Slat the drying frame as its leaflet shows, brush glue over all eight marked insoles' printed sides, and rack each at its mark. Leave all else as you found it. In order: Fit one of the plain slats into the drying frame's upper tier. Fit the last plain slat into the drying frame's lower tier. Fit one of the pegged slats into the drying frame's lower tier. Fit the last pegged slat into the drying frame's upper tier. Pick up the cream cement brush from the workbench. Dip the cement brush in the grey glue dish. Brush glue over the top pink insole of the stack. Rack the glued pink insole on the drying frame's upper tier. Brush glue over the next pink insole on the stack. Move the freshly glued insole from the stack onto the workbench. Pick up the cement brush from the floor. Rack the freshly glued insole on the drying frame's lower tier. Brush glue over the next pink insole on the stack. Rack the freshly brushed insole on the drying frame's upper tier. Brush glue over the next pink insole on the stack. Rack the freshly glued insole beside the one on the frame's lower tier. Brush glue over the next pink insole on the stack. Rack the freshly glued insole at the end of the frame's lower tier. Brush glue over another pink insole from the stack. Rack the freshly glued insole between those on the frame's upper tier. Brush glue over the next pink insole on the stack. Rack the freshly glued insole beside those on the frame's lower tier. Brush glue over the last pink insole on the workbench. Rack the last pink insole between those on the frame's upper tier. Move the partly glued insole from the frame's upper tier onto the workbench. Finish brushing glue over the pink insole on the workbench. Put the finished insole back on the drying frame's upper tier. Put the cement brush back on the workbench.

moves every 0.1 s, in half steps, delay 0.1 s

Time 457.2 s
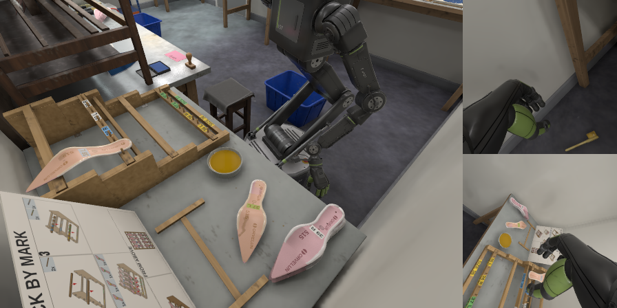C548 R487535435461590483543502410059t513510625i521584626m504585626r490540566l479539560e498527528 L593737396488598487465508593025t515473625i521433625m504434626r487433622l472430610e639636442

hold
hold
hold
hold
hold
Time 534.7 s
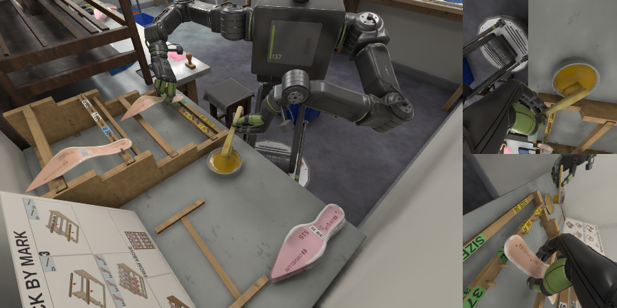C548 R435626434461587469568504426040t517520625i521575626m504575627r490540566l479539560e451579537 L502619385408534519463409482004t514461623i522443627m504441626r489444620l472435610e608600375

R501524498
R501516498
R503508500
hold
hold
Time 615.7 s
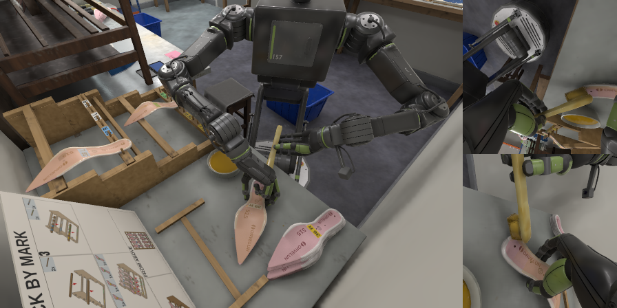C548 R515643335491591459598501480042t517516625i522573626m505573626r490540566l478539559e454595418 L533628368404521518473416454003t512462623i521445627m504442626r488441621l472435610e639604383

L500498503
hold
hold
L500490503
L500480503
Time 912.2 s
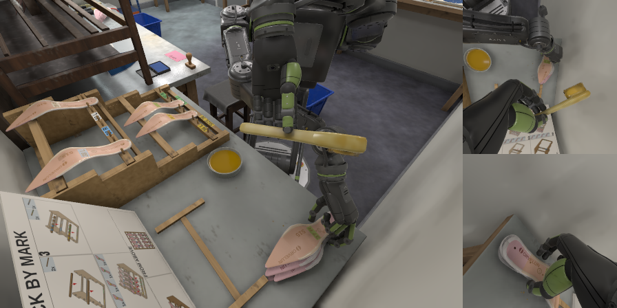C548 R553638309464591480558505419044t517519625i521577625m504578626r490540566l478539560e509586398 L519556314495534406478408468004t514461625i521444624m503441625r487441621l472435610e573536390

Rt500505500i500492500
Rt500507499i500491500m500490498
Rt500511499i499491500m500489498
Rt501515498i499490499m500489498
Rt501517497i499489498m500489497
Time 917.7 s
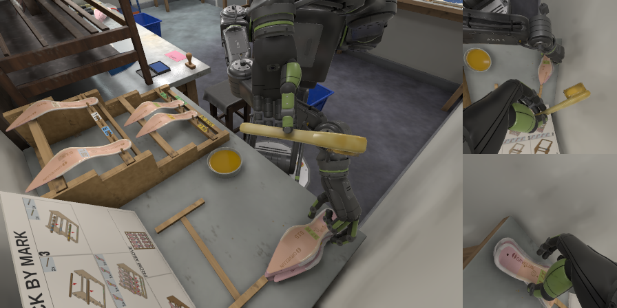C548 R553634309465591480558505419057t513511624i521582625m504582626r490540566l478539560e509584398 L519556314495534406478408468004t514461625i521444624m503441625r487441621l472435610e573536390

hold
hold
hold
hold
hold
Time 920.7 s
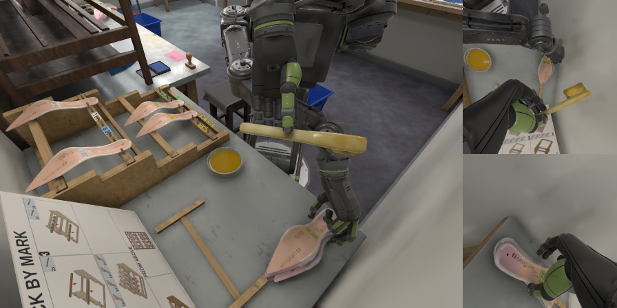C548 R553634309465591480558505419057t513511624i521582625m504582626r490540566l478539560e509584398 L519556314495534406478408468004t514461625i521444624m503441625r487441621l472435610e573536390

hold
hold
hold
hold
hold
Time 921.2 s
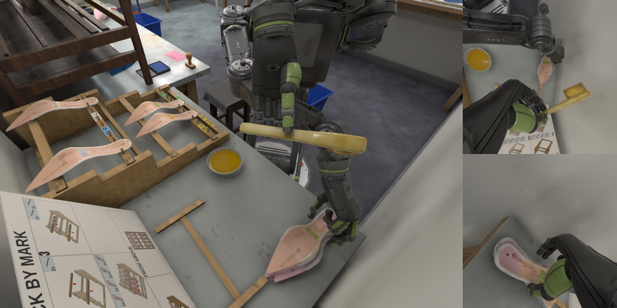C548 R553634309465591480558505419057t513511624i521582625m504582626r490540566l478539560e509584398 L519556314495534406478408468004t514461625i521444624m503441625r487441621l472435610e573536390

hold
hold
hold
hold
hold
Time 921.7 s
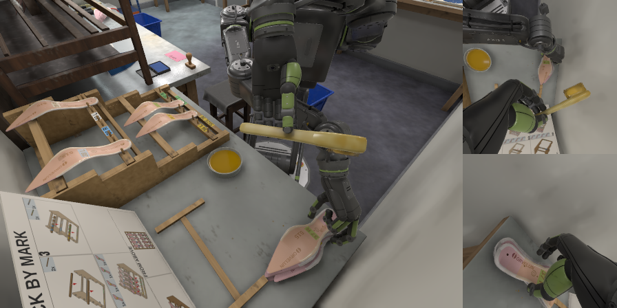C548 R553634309465591480558505419057t513511624i521582625m504582626r490540566l478539560e508584398 L519556314495534406478408468004t514461625i521444624m503441625r487441621l472435610e573536390

hold
hold
hold
hold
hold
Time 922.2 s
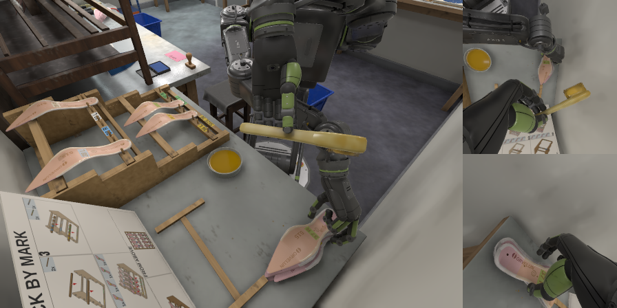C548 R553634309465591480558505419057t513511624i521582625m504582626r490540566l478539560e509584398 L519556314495534406478408468004t514461625i521444624m503441625r487441621l472435610e573536390

hold
hold
hold
hold
hold
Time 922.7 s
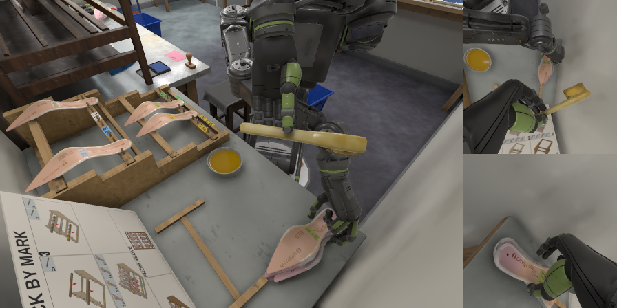C548 R553634309465591480558505419057t513511624i521582625m504582626r490540566l478539560e509584398 L519556314495534406478408468004t514461625i521444624m503441625r487441621l472435610e573536390

R496504507500494497500
R494510510498488496500
R489516506498490496500
R490518502500494497500
R496512502
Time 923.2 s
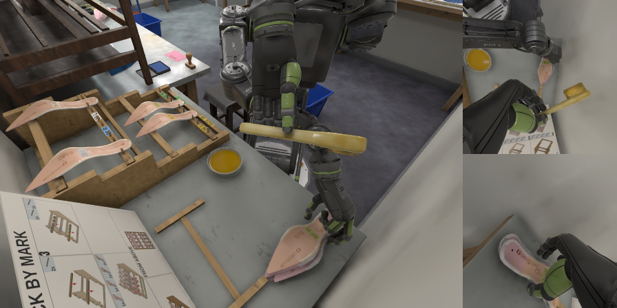C548 R551638310469592477563503423057t513511624i521582625m504582626r490540566l478539560e503587398 L519556314495534406478408468004t514461625i521444624m503441625r487441621l472435610e573536390

hold
R500498503
hold
hold
hold
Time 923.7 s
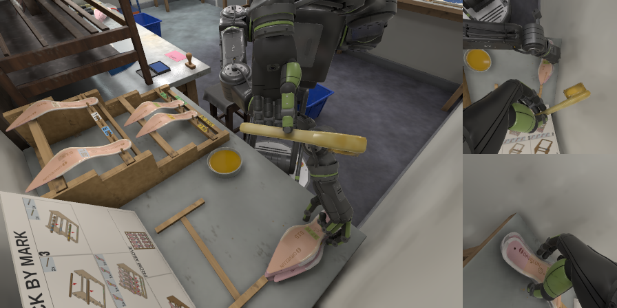C548 R551639310469592477564503423057t513511624i521582625m504582626r490540566l478539560e503587398 L519556314495534406478408468004t514461625i521444624m503441625r487441621l472435610e573536390

Rt500504500i500495500m500497499
Rt502512500i500491500m500490500
Ri500491500
Rt501508500i500493500m500491500
Rt502510499i499491500m500492499
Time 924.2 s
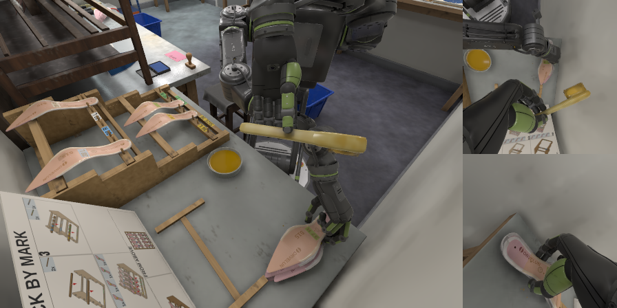C548 R551639310469592477564503423044t514517625i522576626m504575626r490540566l478539560e503587398 L519556314495534406478408468004t514461625i521444624m503441625r487441621l472435610e573536390

Rt503515498i499491499m500489497
Rt504520497i499490499m500488497
Rt504523496i499488498m500487496
Rt503525496i499487498
Rt503527495i500487497
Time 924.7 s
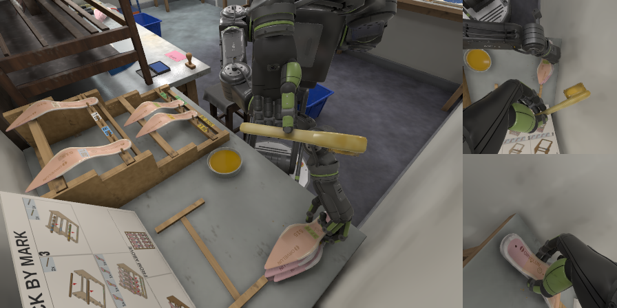C548 R551638310469592477564503423040t516518625i520573626m504573626r490540566l478539560e503587398 L519556314495533406478408468004t514461625i521444624m503441625r487441621l472435610e573536390

hold
R499500502
hold
hold
R500494503
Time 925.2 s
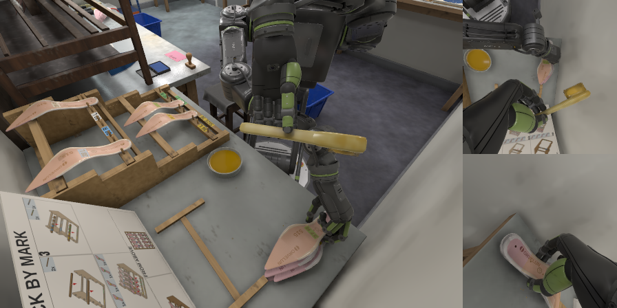C548 R551638310469592477564503423040t517518626i521573626m504573626r490540566l478539560e503587398 L519556314495534406478408468004t514461625i521444624m503441625r487441621l472435610e573536390

R500488503
R499480502
R500476503
hold
R500494503
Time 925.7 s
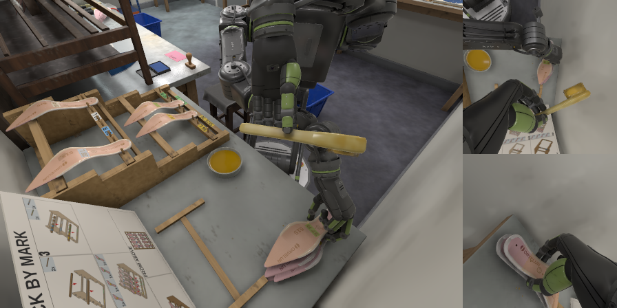C548 R551635310469592477564503423040t518518626i521573626m504573626r490540566l478539560e503585398 L519556314495534406478408468004t514461625i521444624m503441625r487441621l472435610e573536390

hold
hold
R500496503
hold
hold
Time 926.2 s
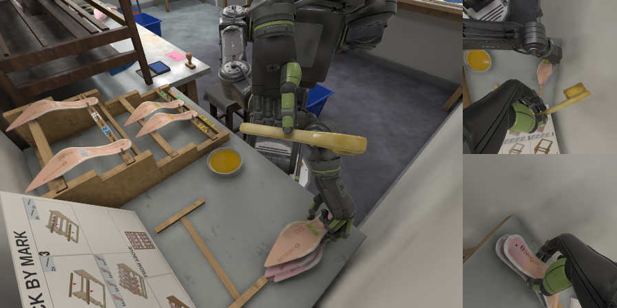C548 R551635310469592477564503423040t518518626i521573626m504573626r490540566l478539560e503585398 L519556314495534406478408468004t514461625i521444624m503441625r487441621l472435610e573536390

hold
hold
hold
hold
hold
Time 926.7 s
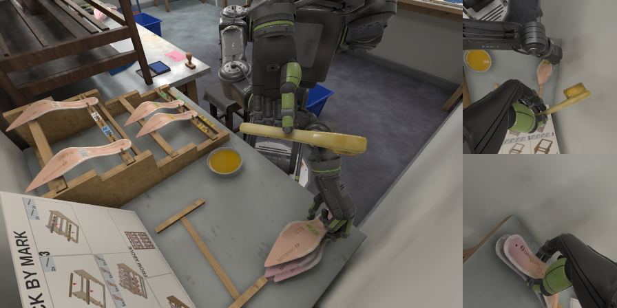C548 R551635310469592477564503423040t518518626i521573626m504573626r490540566l478539560e503585398 L519556314495534406478408468004t514461625i521444624m503441625r487441621l472435610e573536390

hold
hold
hold
hold
hold
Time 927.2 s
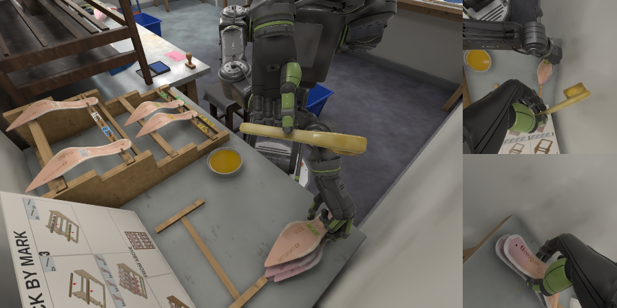C548 R551635310469592477564503423040t518518626i521573626m504573626r490540566l478539560e503585398 L519556314495534406478408468004t514461625i521444624m503441625r487441621l472435610e573536390

hold
hold
hold
hold
hold
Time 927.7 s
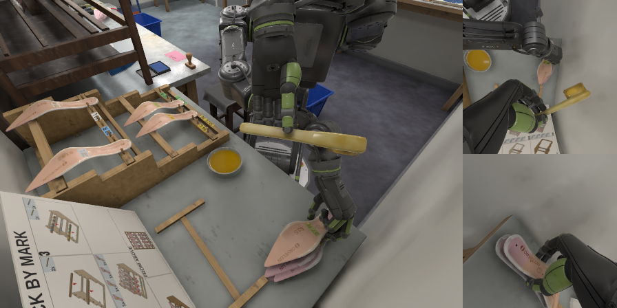C548 R551635310469592477564503423040t518518626i521573626m504573626r490540566l478539560e503585398 L519556314495534406478408468004t514461625i521444624m503441625r487441621l472435610e573536390

hold
hold
hold
hold
hold
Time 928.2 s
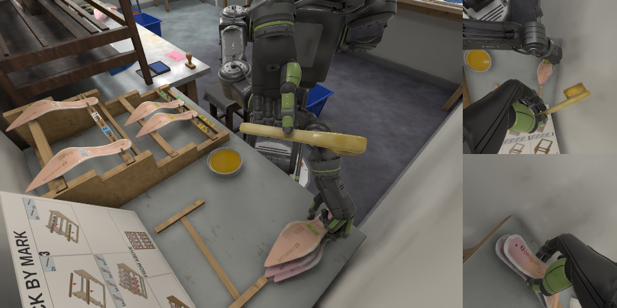C548 R551635310469592477564503423040t518518626i521573626m504573626r490540566l478539560e503585398 L519556314495534406478408468004t514461625i521444624m503441625r487441621l472435610e573536390

Le497516492
Le498524487
Le498524487
Le494524489
L500496503e491526492
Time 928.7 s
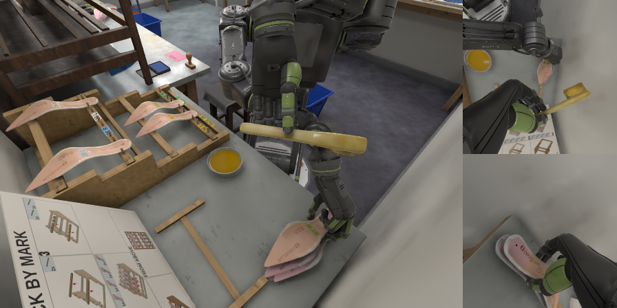C548 R551635310469592477564503423040t518518626i521573626m504573626r490540566l478539560e503585398 L519557314495534406478408468004t514461625i521444624m503441625r487441621l472435610e573541387

Le491524495
Le491526495
Le491524495
hold
hold
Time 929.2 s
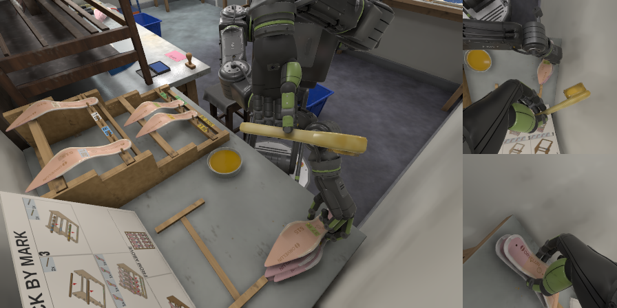C548 R551634310469592477564503423040t518518626i521573626m504573626r490540566l478539560e503585398 L519556314495534406478408468004t514461625i521444624m503441625r487441621l472435610e571546385

hold
hold
hold
R488482511499494502500
R473470522499484502500e443484501
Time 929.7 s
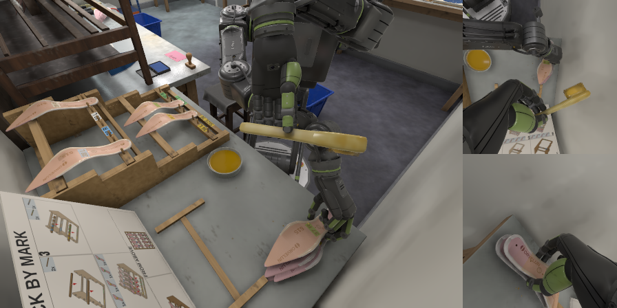C548 R550633311469592476565503424040t518518626i521573626m504573626r490540566l478539560e500585398 L519556314495534406478408468004t514461625i521444624m503441625r487441621l472435610e571546385

R453476533499474502500e413490509 L500498503
R438492544499466502500e396504518
R431502549500462500500
R430504550502462501500 L500498506
R431506549500462503500 L505506515502506504500
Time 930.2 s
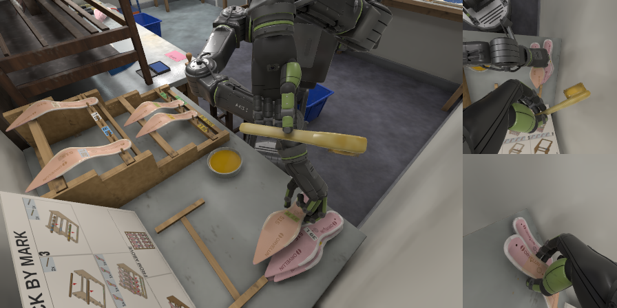C548 R534631321476592467585503447040t518518626i521573626m504573626r490540566l478539560e474585403 L519556314495534406478408468004t514461625i521444624m503441625r487441621l472435610e571546386

R434510546500462503500 L509516526503510508500e560514465
R435514544500462503500 L517530539507516514500e583514456
R436516543500462503500 L521542552510522519500e600518455
R446524538502468501500 L523550562513526522500e605526462
R459532528500478500500 L521552564514528523500
